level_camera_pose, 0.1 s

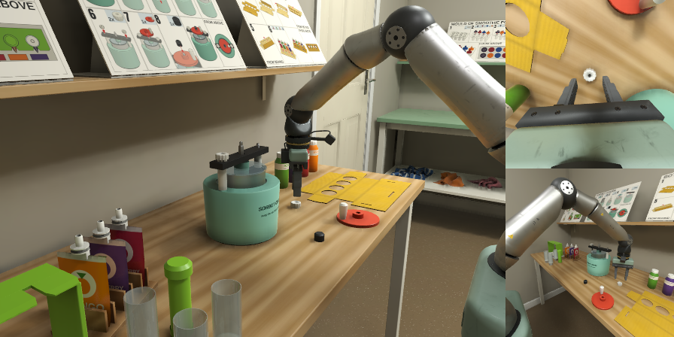R 122 369 1099, 0 100 0, -4 0 -100, 48. Camera 424, 0 27 96, 100 0 0
R530592525500600500496500400048

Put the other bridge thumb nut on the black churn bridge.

R530599525500600500496500400048
